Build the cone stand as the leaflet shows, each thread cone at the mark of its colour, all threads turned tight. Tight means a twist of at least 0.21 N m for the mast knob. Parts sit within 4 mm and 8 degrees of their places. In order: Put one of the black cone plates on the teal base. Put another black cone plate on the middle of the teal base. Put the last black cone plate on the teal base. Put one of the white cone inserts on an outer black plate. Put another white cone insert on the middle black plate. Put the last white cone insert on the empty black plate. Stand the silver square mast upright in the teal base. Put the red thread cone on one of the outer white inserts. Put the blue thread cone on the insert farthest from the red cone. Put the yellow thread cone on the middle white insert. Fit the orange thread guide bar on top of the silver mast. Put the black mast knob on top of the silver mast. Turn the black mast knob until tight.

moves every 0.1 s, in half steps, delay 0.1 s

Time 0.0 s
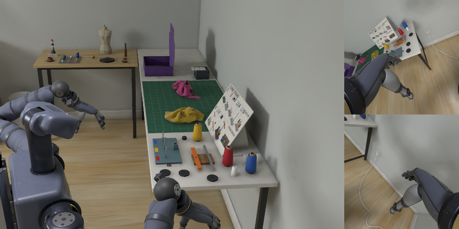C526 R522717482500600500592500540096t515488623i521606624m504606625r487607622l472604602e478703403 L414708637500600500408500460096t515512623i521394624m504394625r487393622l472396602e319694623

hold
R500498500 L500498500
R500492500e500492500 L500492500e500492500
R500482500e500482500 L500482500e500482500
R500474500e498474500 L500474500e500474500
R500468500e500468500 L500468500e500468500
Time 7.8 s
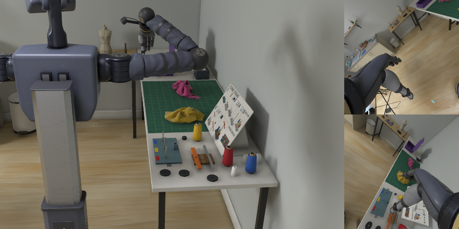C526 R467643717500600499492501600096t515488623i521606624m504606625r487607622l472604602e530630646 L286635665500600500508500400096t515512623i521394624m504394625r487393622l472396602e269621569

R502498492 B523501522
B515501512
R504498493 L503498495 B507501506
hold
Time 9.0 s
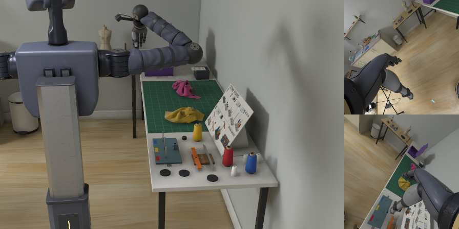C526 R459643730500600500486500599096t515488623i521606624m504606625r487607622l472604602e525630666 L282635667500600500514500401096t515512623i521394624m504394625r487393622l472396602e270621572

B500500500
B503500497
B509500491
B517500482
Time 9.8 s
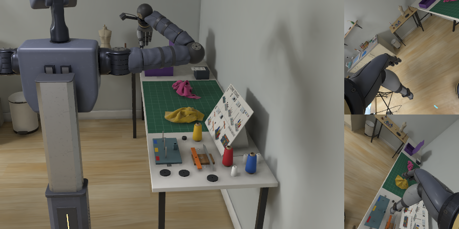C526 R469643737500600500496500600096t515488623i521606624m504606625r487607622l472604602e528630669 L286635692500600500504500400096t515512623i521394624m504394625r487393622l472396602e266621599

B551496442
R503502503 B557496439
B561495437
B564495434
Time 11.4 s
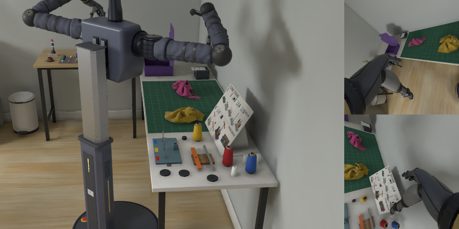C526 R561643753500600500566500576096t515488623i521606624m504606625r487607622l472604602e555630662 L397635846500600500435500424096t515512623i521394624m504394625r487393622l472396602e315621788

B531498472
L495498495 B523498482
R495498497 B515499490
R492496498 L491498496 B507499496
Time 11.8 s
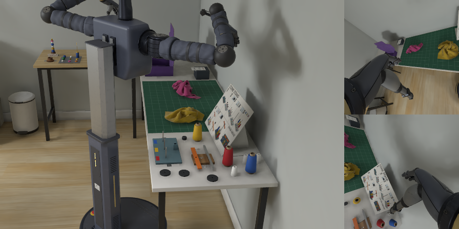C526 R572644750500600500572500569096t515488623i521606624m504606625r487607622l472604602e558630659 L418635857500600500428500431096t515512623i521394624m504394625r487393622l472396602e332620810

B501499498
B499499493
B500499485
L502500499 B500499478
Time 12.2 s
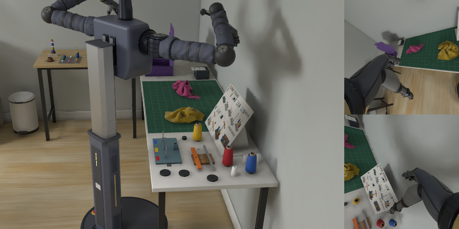C526 R572643749500600500573500569096t515488623i521606624m504606625r487607622l472604602e559630660 L418635858500600500428500431096t515512623i521394624m504394625r487393622l472396602e334621811

L508500500 B499499474
B499499469
R500500498 B499499464
B499499459
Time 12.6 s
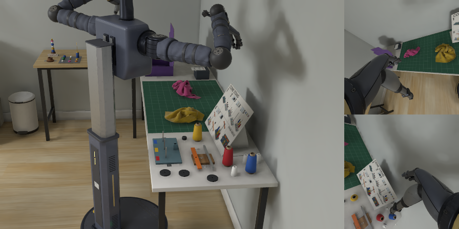C526 R573643738500600500578500562096t515488623i521606624m504606625r487607622l472604602e553630651 L429635859500600500422500438096t515512623i521394624m504394625r487393622l472396602e340621819

L498500500 B499499454
R500500498 B499499449
B499499445
L504500499 B498499441
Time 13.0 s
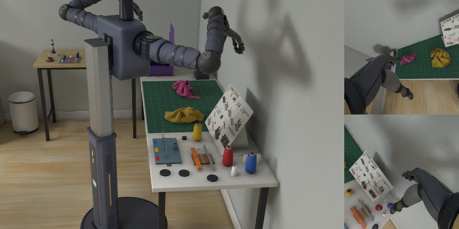C526 R572643717500600500587500550096t515488623i521606624m504606625r487607622l472604602e541630635 L447635859500600500414500450096t515512623i521394624m504394625r487393622l472396602e353621831

B498499437
B498499432
B498499429
R499500498 B497499427
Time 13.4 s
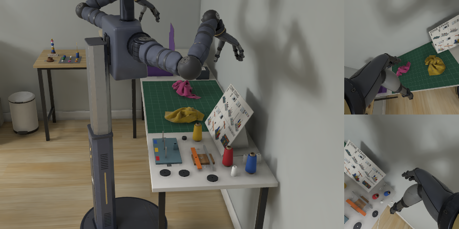C526 R566643690500600500595500532096t515488623i521606624m504606625r487607622l472604602e520630617 L472635854500600500405500468096t515512623i521394624m504394625r487393622l472396602e374620846

B497499424
B498499420
B498499418
B497499418
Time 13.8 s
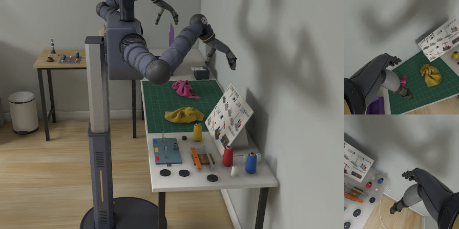C526 R552643660500600500600500509096t515488623i521606624m504606625r487607622l472604602e490630600 L500635842500600500400500491096t515512623i521394624m504394625r487393622l472396602e401620857

B497498417
B497498415
B497498414
B497498414
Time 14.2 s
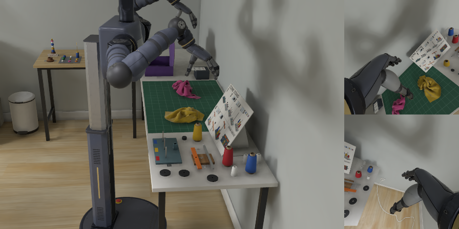C526 R530643633500600500599500483096t515488623i521606624m504606625r487607622l472604602e454630591 L525635822500600500401500517096t515512623i521394624m504394625r487393622l472396602e434620862

B497498415
B497498417
L500500500 B498498418
B498498420
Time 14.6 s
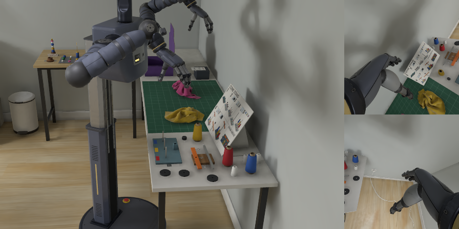C526 R501643613500600500591500458096t515488623i521606624m504606625r487607622l472604602e417630591 L544635796500600500409500541096t515512623i521394624m504394625r487393622l472396602e466620858

B498498423
B498498426
B498498428
B498498432
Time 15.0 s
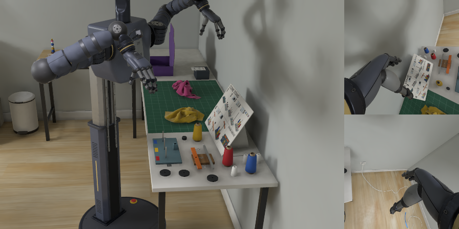C526 R471643601500600500579500438096t515488623i521606624m504606625r487607622l472604602e384630600 L556635769500600500421500561096t515512623i521394624m504394625r487393622l472396602e495620847

B498498436
L500500502 B498498440
R502500500 B498498444
B498498449
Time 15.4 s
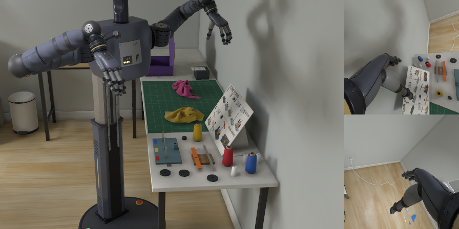C526 R442643596500600500564500423096t515488623i521606624m504606625r487607622l472604602e353630616 L561635742500600500436500577096t515512623i521394624m504394625r487393622l472396602e521620830

B498497455
B498497460
L500500502 B497497466
R502500500 B497497471
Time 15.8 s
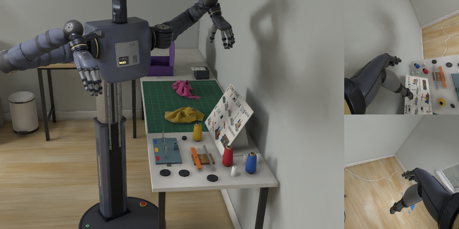C526 R426643596500600500554500416096t515488623i521606624m504606625r487607622l472604602e342630625 L561635728500600500445500584096t515512623i521394624m504394625r487393622l472396602e531620820

B497497475
B498497481
B498497488
R502500499 L502500500 B498497494
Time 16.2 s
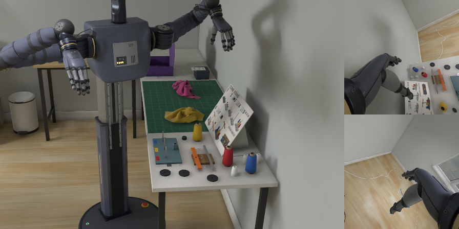C526 R417643597500600500548500413096t515488623i521606624m504606625r487607622l472604602e334630632 L560635719500600500451500587096t515512623i521394624m504394625r487393622l472396602e537621813

hold
R501498502
hold
hold
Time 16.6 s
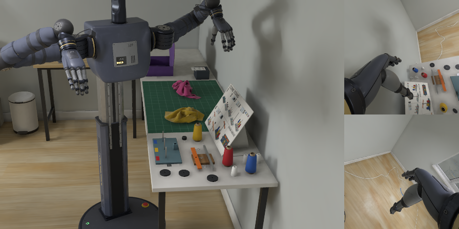C526 R416643598500600500548500412096t515488623i521606624m504606625r487607622l472604602e333630633 L561635719500600500452500588096t515512623i521394624m504394625r487393622l472396602e537621812

hold
hold
Lm500501500 B500500500
Li498500500m500515500r500508501l500501501
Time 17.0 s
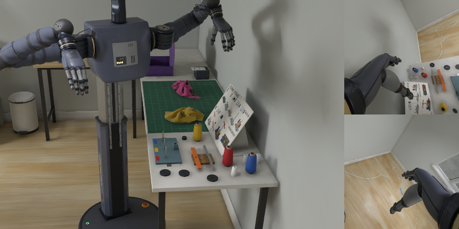C526 R416643598500600500548500412096t515488623i521606624m504606625r487607622l472604602e333630633 L560635719500600500452500588096t515512623i521394624m504394625r487393622l472396602e537621812

Li496500500m500547485r500538496l502520507
Li495500500m501554465r502562471l505552498
Lm502539454r503552451l507561471
Li498500500m502516466r503524452l505539452
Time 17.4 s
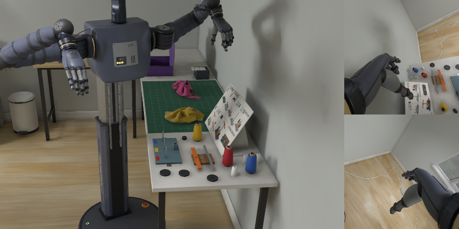C526 R417643598500600500548500412096t515488623i521606624m504606625r487607622l472604602e333630633 L561635719500600500452500588076t515512623i517395624m505448599r488449604l475437606e537621812

Lr501504474l502512465
Ll500499484
Ll500499496
L500500498502502500500t500492501i500508501m500500499r500500499l500499497
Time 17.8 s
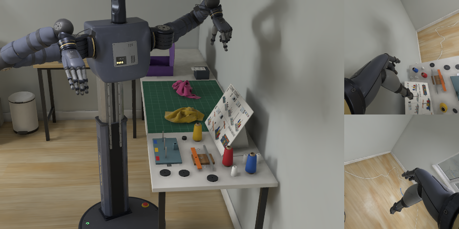C526 R416643598500600500548500412096t515488623i521606624m504606625r487607622l472604602e333630633 L561635719500600500452500588072t515512623i515394624m506457575r490460567l478461562e537621812

L501500496503508503500t500488502i500511502
L500520492507514504500t500487501i500513501
L502558484515518508500t500489497i500513492
L498584477516520510500t500490491i500511489
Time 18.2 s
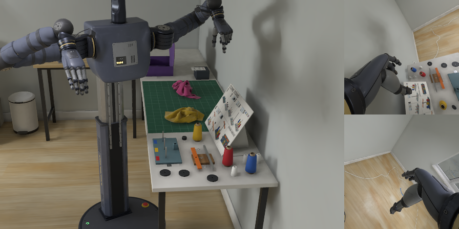C526 R416643598500600500548500412096t515488623i521606624m504606625r487607622l472604602e333630633 L560638718498600504459495591051t515499625i515409625m506456574r490460566l478461560e539621811

L492596473514520510500t500489494i500506499
L483598471511522507500t502476499i502520498m500500498r500499498l501500498
L473594470505522505500t500502500i500500497m499500500r500499500l501500500
L462590472501520504500t500502497i500498498m500500501
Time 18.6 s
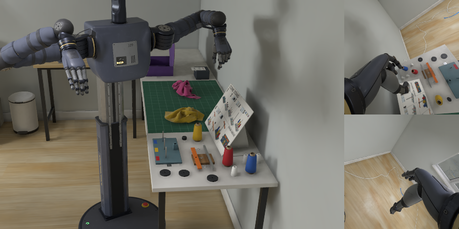C526 R416643598500600500548500412096t515488623i521606624m504606625r487607622l472604602e333630633 L558660712493599515475483595022t516479620i516428619m506456573r490460565l479461559e545620806

L456588470497518503500t501488493i501509499m500500499r500500499l500500499
L453586467495518503500t499504496i499495498m500500501r500500501l500501500
L451584467493518502500t500497499i500504497m500500499r500500499l500500499
L450582469491518502500t500506494i500495491m500500501r500500501l500500501
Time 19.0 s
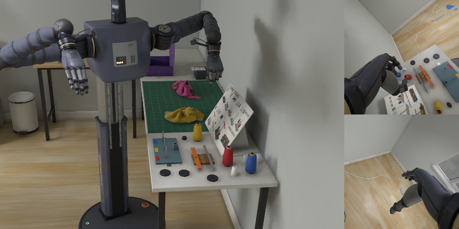C526 R416643598500600500548500412096t515488623i521606624m504606625r487607622l472604602e333630633 L548679705492599515490484598025t516481616i516424616m506457574r490460566l479461559e550620802

L448582468491518502500t498507498i499493499
L446582468491518502500
L446580468491518502500
L446580468489518501500t501502501
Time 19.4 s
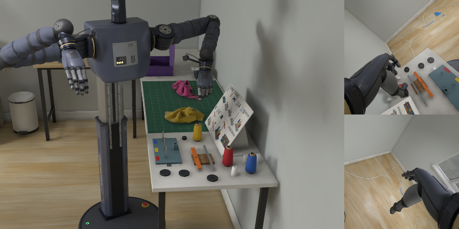C526 R416643598500600500548500412096t515488623i521606624m504606625r487607622l472604602e333630633 L536698698492599510504490599036t514488614i515417614m506456574r490460566l479461560e558624793

L448582468490518499500
L448582468492518500500
L448584468492518500500
L450584469492518498500
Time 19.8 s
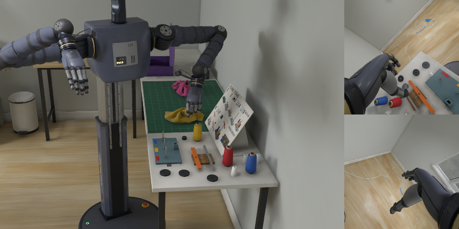C526 R416643598500600500548500412096t515488623i521606624m504606625r487607622l472604602e333630633 L524716690492600505518497598038t515489614i515417615m506456574r490460566l479461560e566635780

L452584469494520499500e516566430
L452584469494520499500
L455584468495520497500
L454588470497520497500
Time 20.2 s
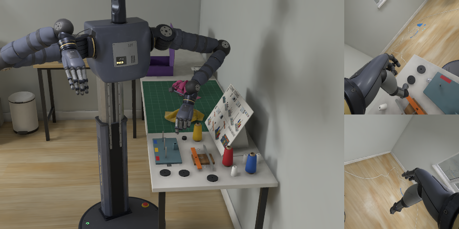C526 R416643598500600500548500412096t515488623i521606624m504606625r487607622l472604602e333630633 L513735683493600501533501594038t515489614i515417615m506456574r490460566l479461560e570651764

L457588468497520495500
L460588471497520495500
L462590472499520496500
L464590472500520494500
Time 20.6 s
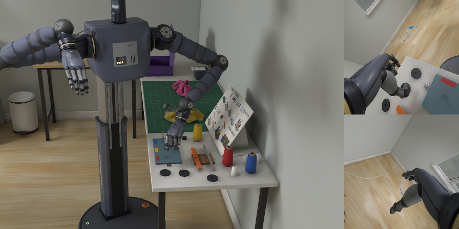C526 R416643598500600500548500412096t515488623i521606624m504606625r487607622l472604602e333630633 L504755676496600501548501588038t515489614i515417615m506456574r490460566l479461560e566667750

L467584475497518495500
L475572483499514498500
L486552490499510498500
L495530497499506498500
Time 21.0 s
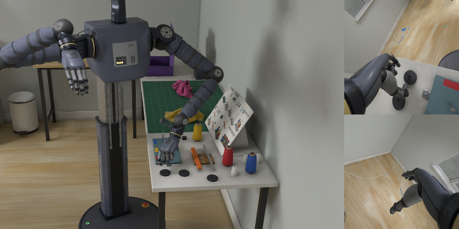C526 R416643598500600500548500412096t515488623i521606624m504606625r487607622l472604602e333630633 L497773671499600500558500581038t515489614i515417615m506456574r490460566l479461560e560679738

L498512500
hold
hold
L504514501
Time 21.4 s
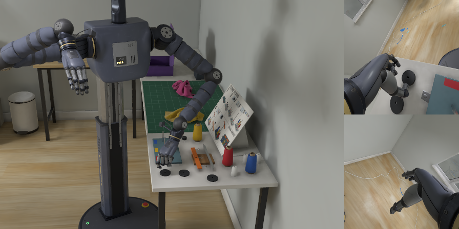C526 R416643598500600500548500412096t515488623i521606624m504606625r487607622l472604602e333630633 L497775671500600500560500580038t515489614i515417615m506456574r490460566l479461560e558681736

L506530500
L504540499
L502544499
L500536500
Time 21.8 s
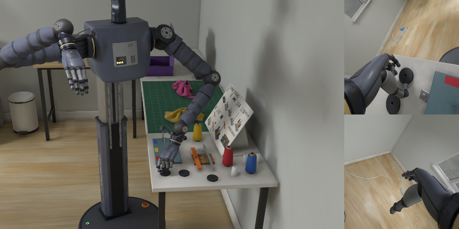C526 R416643598500600500548500412096t515488623i521606624m504606625r487607622l472604602e333630633 L498782671500600500560500580038t515489614i515417615m506456574r490460566l479461560e556683735

L500524500
L502512500
L501506502
hold
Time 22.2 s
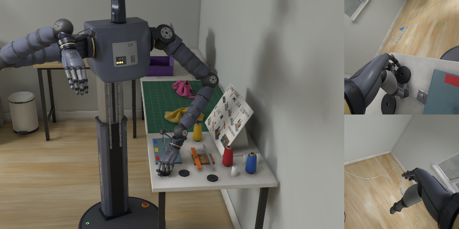C526 R416643598500600500548500412096t515488623i521606624m504606625r487607622l472604602e333630633 L498786671500600500560500580038t515490614i515416615m506456574r490460566l479461560e554686734

hold
L501504502t501495493i501505493
L501502502
Lt501495494i501505495
Lt499500500i500501499
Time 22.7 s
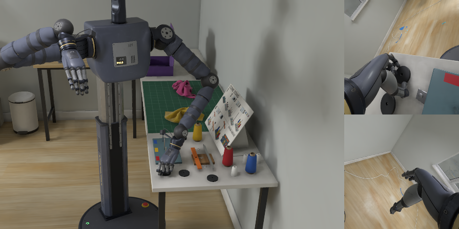C526 R416643598500600500548500412096t515488623i521606624m504606625r487607622l472604602e333630633 L498787671500600500560500580031t516485608i516421608m506456574r490460566l479461560e554686734

L498498500t500496500i501506498m500500499r500500499l500500499
Lt500495500i501507498m500500497r500500497l500500498
Lt501494499l501500497
Lt500493499i501507499m500500497r500500497
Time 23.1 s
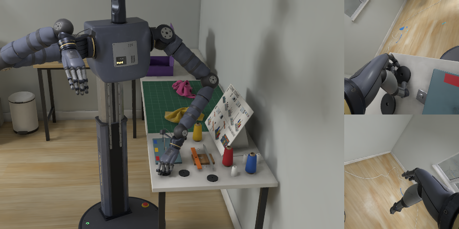C526 R416643598500600500548500412096t515488623i521606624m504606625r487607622l472604602e333630633 L498786671500600500560500580031t516485608i516422608m506456572r490459564l479461558e554686734

Lt500492498i501508498m500500497r500500497l500499498
Lt500491498m500500497l500499498
L500496500
L500484500t500490498i501510497m500500498r499499498l500500499
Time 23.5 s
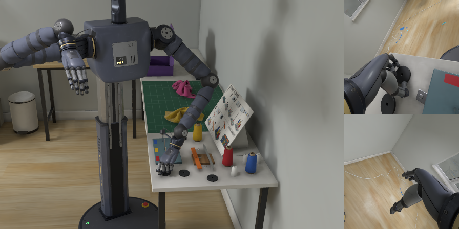C526 R416643598500600500548500412096t515488623i521606624m504606625r487607622l472604602e333630633 L498786671500600500560500580031t516485608i516422608m506456569r490460561l479460555e554686734

L502466500
L502440500t500488498i501511497l500499499e529464501
L500418502500498500500e535456509
L498408514502488500500t501487497i502512496m500499498r500499499l500500499
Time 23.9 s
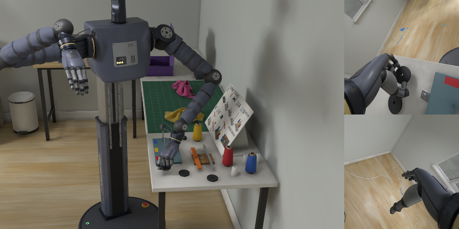C526 R416643598500600500548500412096t515488623i521606624m504606625r487607622l472604602e333630633 L498776671500600499560500580031t516485609i516422608m506456567r490459559l478459554e557682735

L498410531502474500500
L496438547500460500500t501485496i502513496r500499498l501500499
L497468559500450500500
L498488565500444500500t500484496i502515496m500500499l500499499
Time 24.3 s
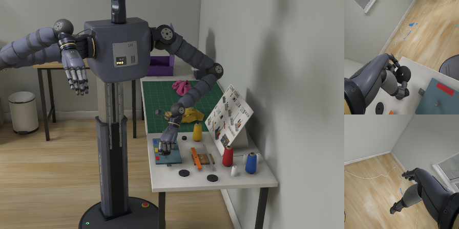C526 R416643598500600500548500412096t515488623i521606624m504606625r487607622l472604602e333630633 L497760678500600500539500592031t517485609i516422608m506455565r490458558l478459553e561678749

L497500567500444498500
L496504573500444498500t500483495i502516494m500500499r500500499l500500499e465516574
L496504581500444500500e466508570
L495504594498446500500e466502570
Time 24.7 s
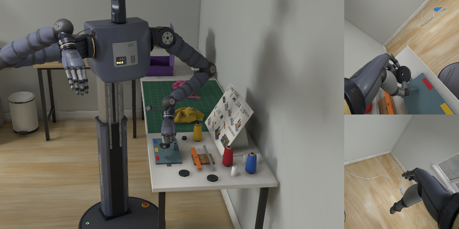C526 R416643598500600500548500412096t515488623i521606624m504606625r487607622l472604602e333630633 L497759694500600500497500600031t517485609i516422608m506455564r490458557l478459552e554682767

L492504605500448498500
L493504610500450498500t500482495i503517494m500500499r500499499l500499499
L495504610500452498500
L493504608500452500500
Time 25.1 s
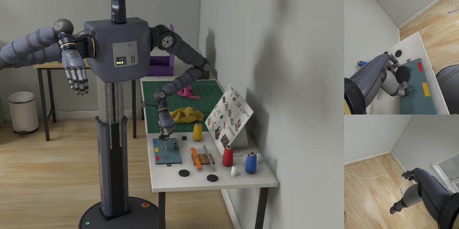C526 R416643598500600500548500412096t515488623i521606624m504606625r487607622l472604602e333630633 L495760717500600500458500591031t517484609i516422608m506455564r490457556l478458551e546681783

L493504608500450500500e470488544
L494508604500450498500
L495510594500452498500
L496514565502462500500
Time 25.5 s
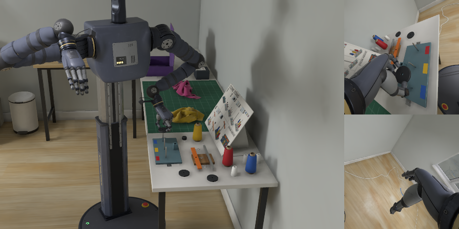C526 R416643598500600500548500412096t515488623i521606624m504606625r487607622l472604602e333630633 L494761740500600500428500569031t516484609i516422608m506455563r490457556l478458551e540678794

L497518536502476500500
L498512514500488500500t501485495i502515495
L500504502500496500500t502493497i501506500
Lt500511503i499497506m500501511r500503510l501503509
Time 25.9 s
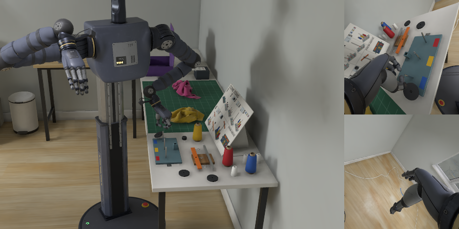C526 R416643598500600500548500412096t515488623i521606624m504606625r487607622l472604602e333630633 L494764748500600499417500556003t517466603i519440602m506455563r490457556l478458551e535678798

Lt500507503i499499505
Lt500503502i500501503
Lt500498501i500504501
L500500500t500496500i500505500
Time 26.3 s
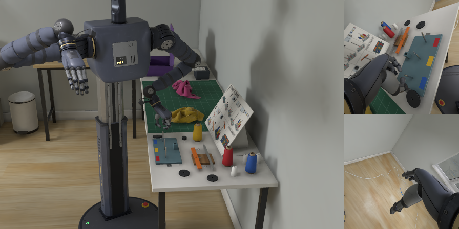C526 R416643598500600500548500412096t515488623i521606624m504606625r487607622l472604602e333630633 L494764748500600500417500556008t517471606i518440608m506457574r490460566l478461560e535678798

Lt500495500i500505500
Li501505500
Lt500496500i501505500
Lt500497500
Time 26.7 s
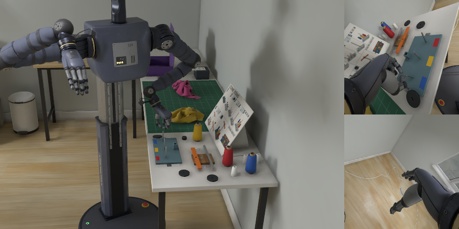C526 R416643598500600500548500412096t515488623i521606624m504606625r487607622l472604602e333630633 L494764748500600500417500556000t517466606i519447608m506457574r490460566l478461560e535678798

Lt500497500
Lt500496500 B498500503
Lt500496500i500501500 B490500515
Lt500495500 B478499532
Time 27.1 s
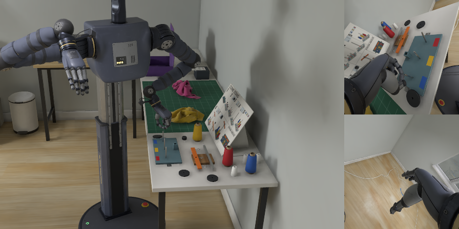C526 R417643598500600500549500413096t515488623i521606624m504606625r487607622l472604602e333630633 L493764748500600500417500556000t517462607i519448608m506456574r490460566l478461560e534678798

R500496508 Lt500497499i500501499 B468499548
Lt501496497i501505497m500500497r500500498l501500498 B462498556
L496500509t500498498i500504498r500500497l501500497 B460498557
Lm500500497r500500497 B464498551
